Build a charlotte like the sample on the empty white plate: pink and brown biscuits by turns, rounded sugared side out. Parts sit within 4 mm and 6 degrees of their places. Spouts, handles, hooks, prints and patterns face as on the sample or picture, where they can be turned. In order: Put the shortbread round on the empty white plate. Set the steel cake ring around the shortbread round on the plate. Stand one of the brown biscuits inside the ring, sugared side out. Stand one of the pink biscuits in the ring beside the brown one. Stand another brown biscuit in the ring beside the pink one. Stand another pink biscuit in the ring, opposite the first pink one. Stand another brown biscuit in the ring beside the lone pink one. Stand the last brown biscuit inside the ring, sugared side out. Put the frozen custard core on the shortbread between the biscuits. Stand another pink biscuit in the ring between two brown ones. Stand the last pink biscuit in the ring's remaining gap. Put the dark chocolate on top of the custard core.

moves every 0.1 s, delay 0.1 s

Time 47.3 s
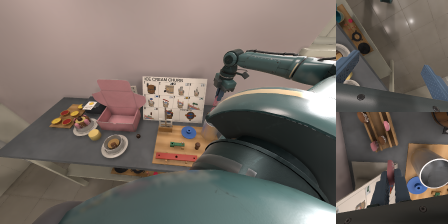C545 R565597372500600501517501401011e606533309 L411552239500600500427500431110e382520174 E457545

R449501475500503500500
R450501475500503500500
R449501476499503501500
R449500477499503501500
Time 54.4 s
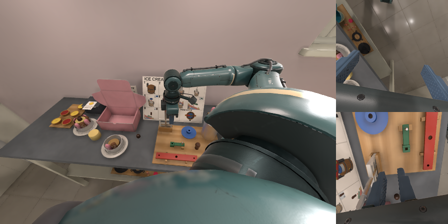C545 R506605340499600500505500400021e581543337 L411552239500600500427500431110e382520174 E457545

R549500522500497499500
R548500523500496500500
R549500524500496500500
R549500525500497499500e519492475
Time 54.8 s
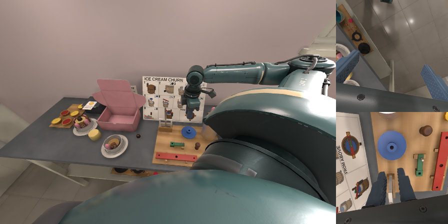C545 R528605350499600500510500400021e597536323 L411552239500600500427500431110e382520174 E457545

R548500526500497499500
R546500527500497500500
R546500527500497500500
R546500528500496500500
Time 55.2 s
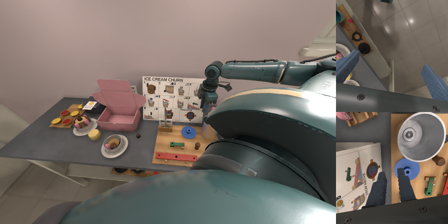C545 R549605361500600500514500401021e603533313 L411552239500600500427500431110e382520174 E457545

R546501529500496499500
R545504530500497499500e500504501
R545510530500497500500
R544521531500496500500
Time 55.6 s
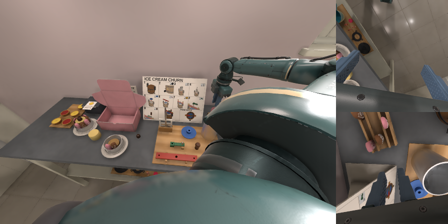C545 R569606374500600499519499402021e605532311 L411552239500600500427500431110e382520174 E457545

R543528530501496500500
R539524528501497500500
R532516523501498499500
R520508515
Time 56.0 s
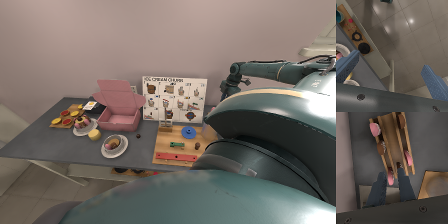C545 R588615387499600500524500403021e600535318 L411552239500600500427500431110e382520174 E457545

R510503508500499499500
hold
hold
hold
